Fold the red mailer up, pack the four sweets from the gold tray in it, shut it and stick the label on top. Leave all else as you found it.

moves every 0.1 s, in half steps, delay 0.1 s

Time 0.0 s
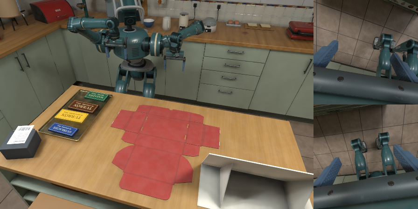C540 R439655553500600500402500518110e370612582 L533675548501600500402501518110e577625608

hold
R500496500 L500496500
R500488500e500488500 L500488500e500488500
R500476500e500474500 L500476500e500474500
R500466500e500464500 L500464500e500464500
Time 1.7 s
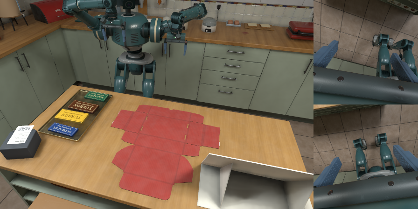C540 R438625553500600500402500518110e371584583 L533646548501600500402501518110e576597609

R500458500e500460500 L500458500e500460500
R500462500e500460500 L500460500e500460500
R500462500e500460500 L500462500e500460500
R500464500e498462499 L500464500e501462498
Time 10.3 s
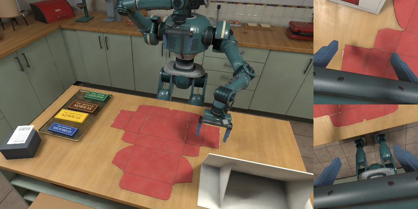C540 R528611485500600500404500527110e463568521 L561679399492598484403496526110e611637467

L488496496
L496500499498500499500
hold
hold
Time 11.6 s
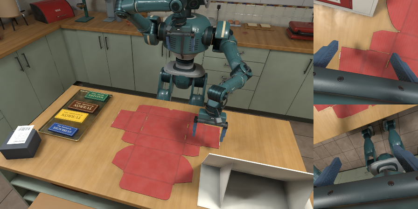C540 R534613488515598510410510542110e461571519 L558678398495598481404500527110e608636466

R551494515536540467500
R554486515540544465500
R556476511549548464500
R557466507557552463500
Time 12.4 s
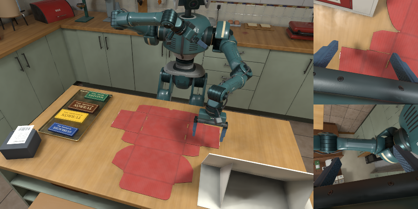C540 R557602491575555536465488593110e454585513 L558678398495598481404500527110e608636466

R518432439606554467500
R504438421614550467500
R488448402622546466500
R471462384630542461500
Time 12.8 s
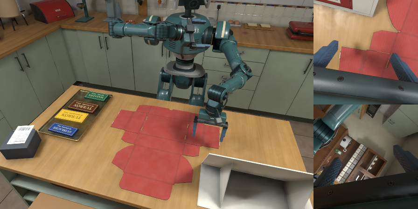C540 R561588478597508525489426567110e450596511 L558678398495598481404500527110e608636466

R456484371637538459500
R440512362641532457500
R429542361644528452500
R419574361646526446500
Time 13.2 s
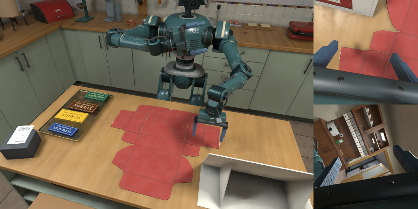C540 R552584451595473485470407478110e446608511 L558678398495598481404500527110e608636466

R411606368648526440500
R403640379649528436500
R401670398645532438500
R402682423632536448500
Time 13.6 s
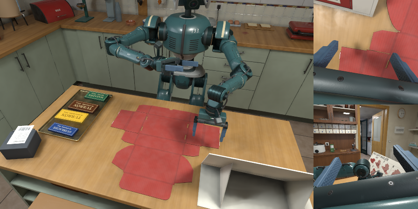C540 R534606422576481437435493424110e443620514 L558678398495598481404500527110e608636466

R409674448612540463500e496550512
R414652469590538482500e501544508
R413630480573534499500e504532505
R414606489557528514500e506516499
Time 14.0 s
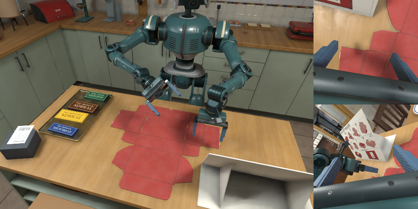C540 R516639410557520420429561464110e442630516 L558678398495598481404500527110e608636466

R412586495545522526500e509512494
R411568499538518533500e512506491 L500498500
R411556506534514535500e510504493
R412544512532508534500e512504491
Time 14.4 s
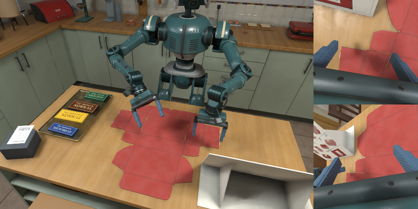C540 R495662408534560428417556507110e443634515 L558678398495598481404500527110e608636466

R416538520534506532500e512502491
R424534526532504531500e512500491
R430528531531502528500e512500491
R438524534531502522500e512502491
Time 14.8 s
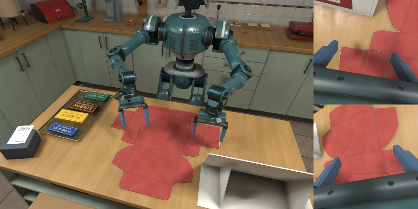C540 R479670411516580442408534521110e446634514 L558678398495598481404500527110e608636466

R445520534530502517500e510502493
R451516536529500514500e509500494
R461514536526500512500e507500498
R469510532523500509500e508500496
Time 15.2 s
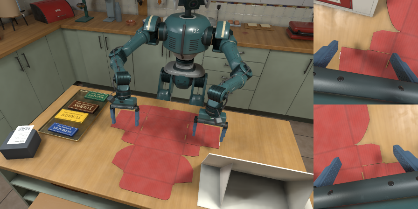C540 R466675418502592461405514527110e448635512 L558678398495598481404500527110e608636466

R474508528520500507500e506498495
R479506525516500505500e505500496
R486504519512500504500e503502500
R489504515510500503500
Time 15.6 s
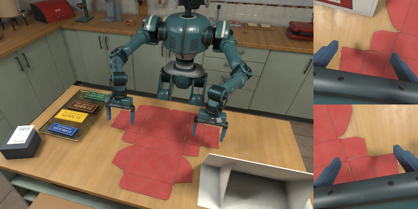C540 R459677425496597476404503528110e449635511 L558678398495598481404500527110e608636466

R494502508
hold
hold
hold
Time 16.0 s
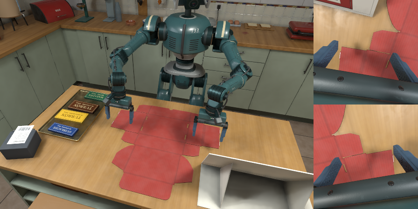C540 R457678428495598482404500528110e449635511 L558678398495598481404500527110e608636466

R500504500500500500460 L500504500500500500460
R500510500500500500460 L500510500500500500460
R498514499500500500460 L500514500500500500460
R500514500500500500460 L500514500500500500460
R500514500500500500460 L500514500500500500460
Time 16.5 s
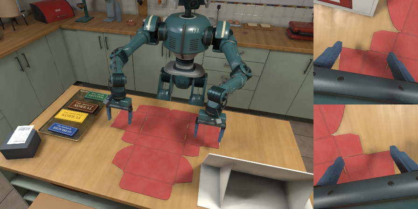C540 R457680428495598482404500528092e449635511 L558679398495598481404500527091e608636466

R500514500500500500460 L500514500500500500460
R500514500500500500460 L500514500500500500460
R500514500499500502460 L500514500500500500460
R500512500499500502460 L500512500500500500460
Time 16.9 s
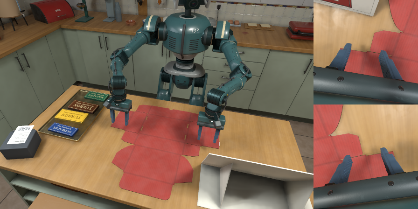C540 R457683428495598482404500528056e449637512 L558682398495598481404500527055e608638467

R500512500500500500460 L500512500500500500460
R500512500500500500462 L500512500500500500463
R501512498 L500512500
R501510498 L500510500
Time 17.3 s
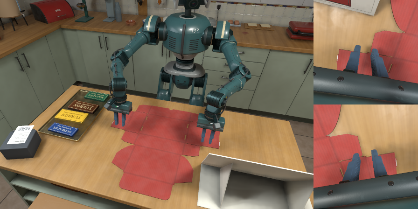C540 R457685428494598481404500528020e450638512 L558685398495598482404500527019e608639467

R500508500 L500508500
R500508500 L500508500
R500506500 L500506500
R500504500 L500504500
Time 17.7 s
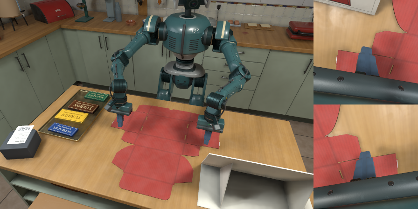C540 R457687427494598481404500528000e450639512 L558687398495598482404500528000e608640467

hold
hold
hold
R498526496 L497528498
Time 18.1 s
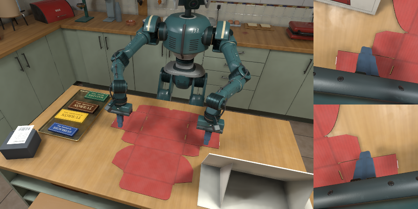C540 R457688427494598481404500528000e450639512 L558688398495598482404500528000e608640467

R498552493 L495554494
R496556492 L494560495
R495540494 L496546495
R498528499 L498530499
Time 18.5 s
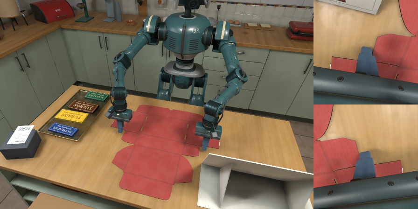C540 R456697426494598482404500528000e453642511 L557698397495598482404500528000e605643468

R500518500 L500518500
L500508500
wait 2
R504504498 L497504500
R507502498 L494500501
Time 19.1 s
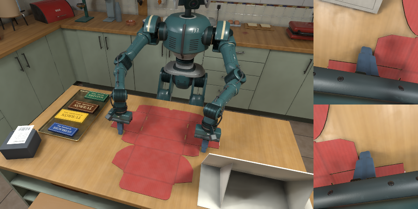C540 R456700426494598481404500528000e454643511 L557700397495598481404500528000e604644469

R510500497 L490500503
R512500497 L488500503
R514500495 L490500503
R511500495 L492500501
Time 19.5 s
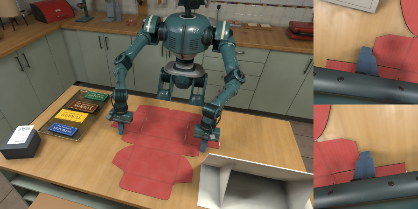C540 R458700426494598481404500528000e454643511 L556700398495598481404500528000e603644469

hold
hold
R504494498 L494494501
R504488498 L494486501
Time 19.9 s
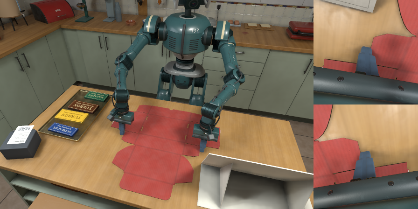C540 R458700425494598482404499528000e455643510 L555700398495598481404501527000e602644469

R504480498 L493478502
R507474498 L490476503
R511472495 L488474503
R514470495 L485470504
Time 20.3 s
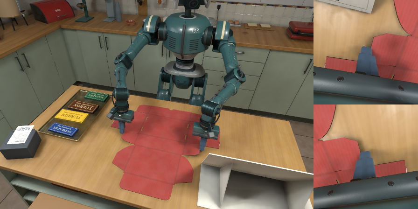C540 R459696425494598482404499528000e454642510 L555697398496598481404501527000e603643468

R518468496 L482468504500502503500
R522468494 L478468506
R526470492 L475470507
R529472491 L471472509e488482493
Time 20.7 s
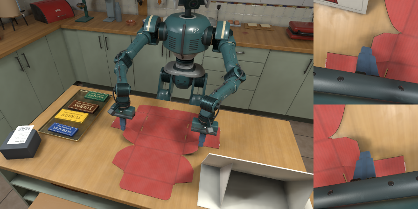C540 R461690425494598482404499528000e455639509 L552690399495598481404501528000e602641467

R530476490 L468476509
R533482489 L467482508502500501500
R535490489 L463488510
R535498489 L460496510
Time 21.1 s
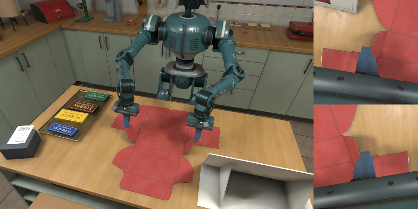C540 R467684423494598481404499528000e457637507 L547684400495598482404500528000e599637466

R537504487 L460510510
R538512488 L459522512
R539518487 L459526512
R541518488 L459518512
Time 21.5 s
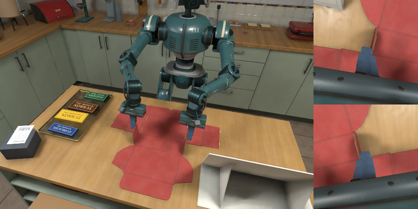C540 R475685421494598481404500528000e463637504 L538685403495598482404500528000e593637467

R541520488 L459520512
R537526490 L462526512
R532530491 L468530509
R526532492 L474532505
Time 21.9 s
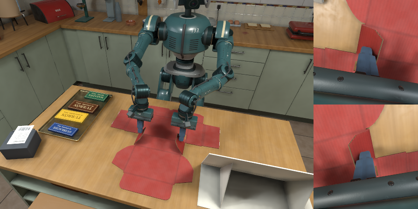C540 R483689418494598481404500528000e470637501 L530690405495598482404500528000e586638469

R518532496 L482532504
R511530498 L488530503
R506524499 L494524501
R502518497 L497520500
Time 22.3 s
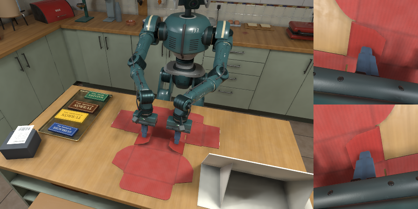C540 R488696417495598482404500528000e475639501 L525696406494598482404500528000e581640470

R501510498
L500506500
hold
hold
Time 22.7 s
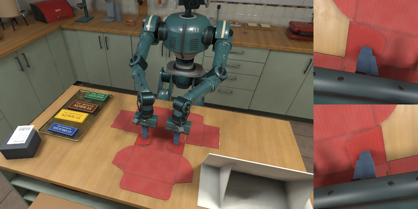C540 R488697417494598481404500528000e477639500 L525698406494598482404500528000e580640471

R497486500 L503486500
R492466501e477486501 L508466499
R483448503e467476501 L516446495
R475442507e465480504 L525442493
